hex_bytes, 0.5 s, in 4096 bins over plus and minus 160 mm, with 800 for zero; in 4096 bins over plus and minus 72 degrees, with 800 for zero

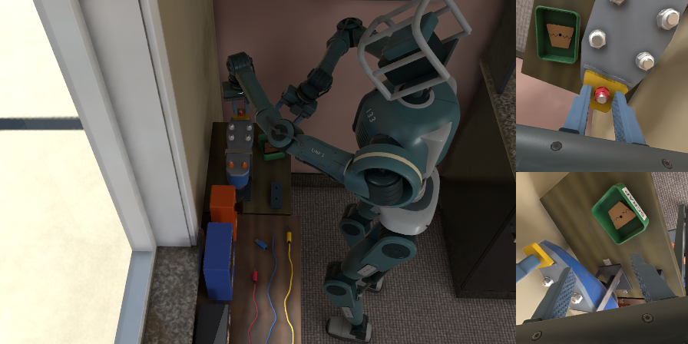R 73 1345 1221, -50 87 2, 83 49 -27, 67. L -67 1341 1257, 0 100 1, -99 0 -15, 26. Base. Camera 1529, -1 80 60, 100 1 0

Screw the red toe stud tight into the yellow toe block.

8008008008008008006408048068038008007FAFF5800800800
